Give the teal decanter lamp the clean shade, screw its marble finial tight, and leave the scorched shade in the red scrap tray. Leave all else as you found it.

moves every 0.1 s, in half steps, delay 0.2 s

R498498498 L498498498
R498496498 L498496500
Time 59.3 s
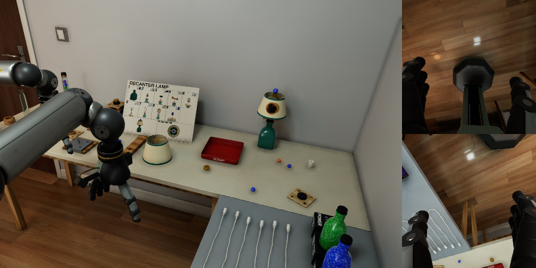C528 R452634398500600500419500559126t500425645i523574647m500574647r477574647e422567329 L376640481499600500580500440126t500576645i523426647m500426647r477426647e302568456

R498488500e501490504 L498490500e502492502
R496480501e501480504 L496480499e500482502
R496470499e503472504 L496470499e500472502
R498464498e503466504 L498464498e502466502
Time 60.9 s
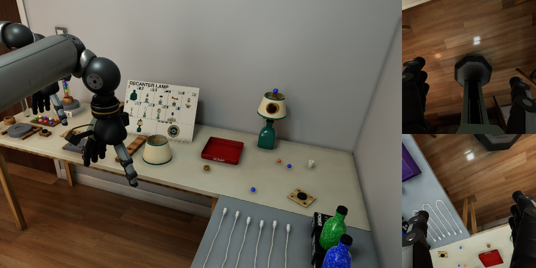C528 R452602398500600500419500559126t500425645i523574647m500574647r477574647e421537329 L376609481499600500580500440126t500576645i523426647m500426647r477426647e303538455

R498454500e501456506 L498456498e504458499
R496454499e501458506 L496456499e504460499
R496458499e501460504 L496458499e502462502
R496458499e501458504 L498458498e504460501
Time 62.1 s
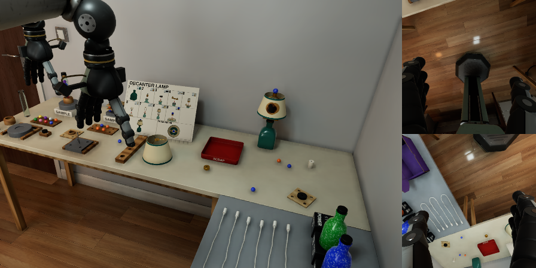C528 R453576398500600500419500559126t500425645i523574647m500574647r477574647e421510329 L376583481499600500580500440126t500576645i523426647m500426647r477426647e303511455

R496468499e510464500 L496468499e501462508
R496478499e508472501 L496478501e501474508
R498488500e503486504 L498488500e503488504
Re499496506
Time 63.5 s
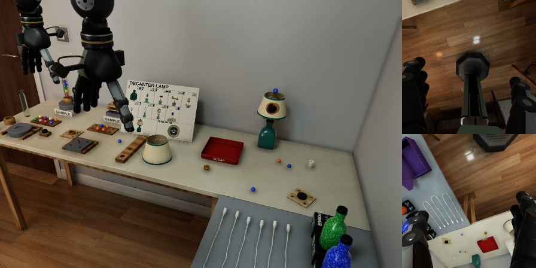C528 R453569398500600500419500559126t500425645i523583642m500574647r477583642e422502329 L376576481499600500580500440126t500576645i523426647m500426647r477426647e302503456

Ri500508494r500508494
Ri500506495r500506495
Ri500504496r500504496
R505500495500502500500t500503500m500497500 L499506496503504495500
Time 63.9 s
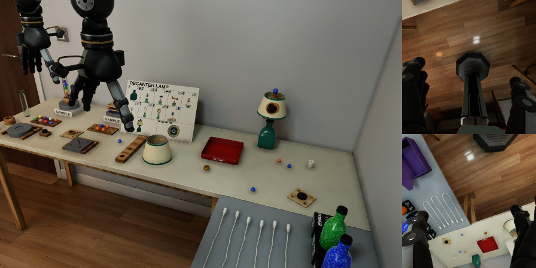C528 R453569398500600500419500559126t500424645i523599632m500574647r477599632e422502329 L376576481499600500580500440126t500576645i523426647m500426647r477426647e302503456

R520508486500506500500t500507500i500502499m500494500r500502499e500500502 L506520489506510491500
R539518477500510500500t500510500m500491500e504502497 L515540479513518483500
R556526470500512498500t500511500m500490500e504504497 L527558469520528474500
R567530464500516498500t500510500m500489500e514510498 L534570462525534467500
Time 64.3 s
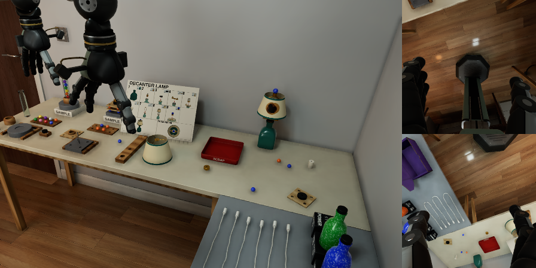C528 R456571396500600500421500562122t500429645i523603628m500569647r477603628e422502328 L377579480504600503577499436126t500576645i523426647m500426647r477426647e297504460

R574534461500518500500t500508500m500489500e524518498 L537578459526538463500
R582538457500520500500t500506499m500489499 L539580457526538463500
R584538457500520498500t500505499m500489499 L537576459526536465500
R584536457500518498500t500506500m500489500 L531566466523532470500
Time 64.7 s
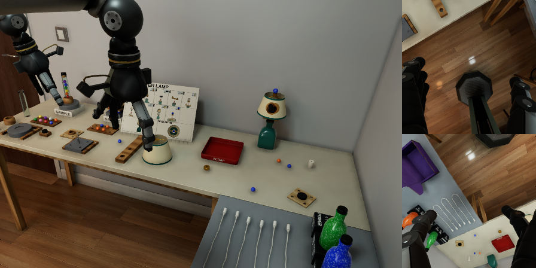C528 R472578388499600500430500571098t500440646i523603629m500556647r477603629e427505327 L386595472531594517557496418126t500576645i523426647m500426647r477426647e290511470

R581538455500518498500t500507500m500489500 L520550474516524477500
R578536458500520498500t500509500m500489500 L509528484510514486500
R578534458500520498500t500509500m500488500 L501510494
R580534457500518498500t500509500m500488500 L498502498
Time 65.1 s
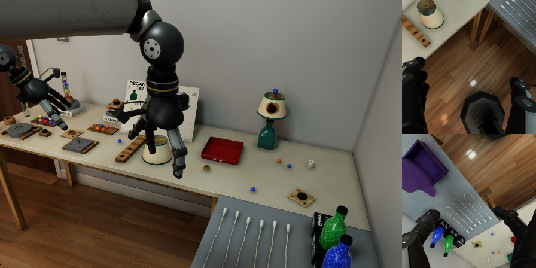C528 R491587378499600500441500580080t500446645i523603629m500543646r477603629e434511329 L393608465552583521538499407126t500576645i523426647m500426647r477426647e292516475

R580538457500518498500t500509499m500488500
R578538458500518498500t500509500m500495500
R580536457502520498500t500509500m500495500
R578534458502518498500t500509500
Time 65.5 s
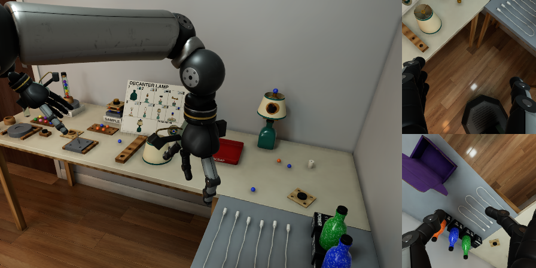C528 R509595369499600500453500588057t500455645i523602629m500530647r477602629e442518334 L393608465553582521537500407126t500576645i523426647m500426647r477426647e292517475

R571532463500516498500t500511500
R558526470500514498500t500504500
R544520476500512498500t500509498i500499501m500485496r500499501
R527512483500508498500t500501500i500500499m500499500r500500499
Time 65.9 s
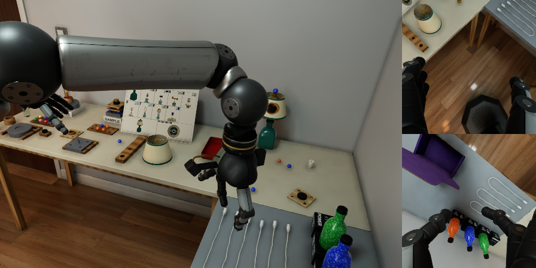C528 R525603360500600500465500594044t500465645i523602629m500527646r477602629e449528343 L393608464553582521537500407126t500576645i523426647m500426647r477426647e292517475

R510502490t500504500
Rt500503501m500507502
Ri500504496r500504496
R496498501i500504496r500504496
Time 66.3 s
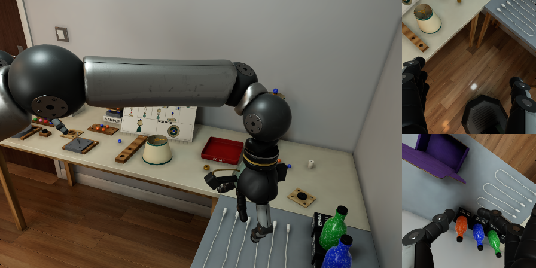C528 R531606357500600500469500595037t500469645i523600632m500524646r477600632e451532346 L393608465553582521537500407126t500576645i523426647m500426647r477426647e292516475

Rt500501500i500504496r500504496
Ri500504496r500504496
Ri500504496r500504496
Ri500504496r500504496
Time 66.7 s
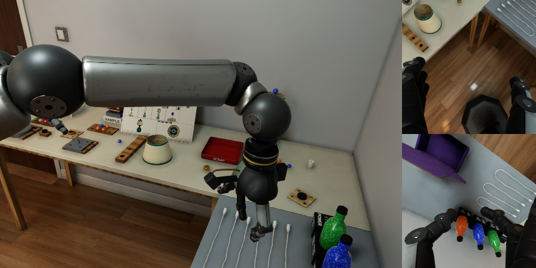C528 R531606357500600500469500595037t500472645i523599632m500526647r477599632e452532346 L393608465553582521537500407126t500576645i523426647m500426647r477426647e292517475

R491496497 L494498499
R491496497
hold
Ri500504496r500504496
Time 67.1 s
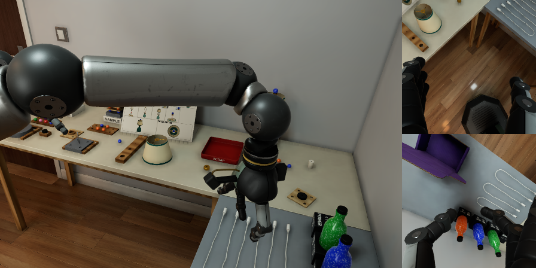C528 R531606357500600500469500595037t500472645i523599633m500526647r477599633e451532345 L393608465553582521537500407126t500576645i523426647m500426647r477426647e291517475

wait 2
Ri500504496r500504496 B501500501
R494496499 B504499502
B509498504
Ri500504496r500504496 B514498505
